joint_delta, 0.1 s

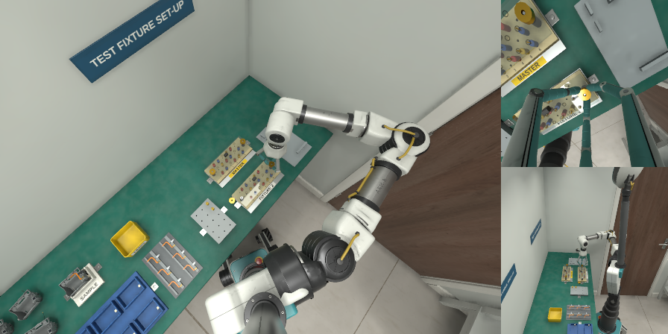R joints 112 68 -103 119 -85 88 1, 431 -255 59, 0 0 -100, -65 -76 0, 17, tips 0 -14 197, 15 2 198, -10 12 198. Torso joints 243. Base. Camera 149 -32 940, 33 -15 -93, -42 -91 0

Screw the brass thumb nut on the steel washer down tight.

R499503504502497503639519t500529488i457488478m533469478 B500500500
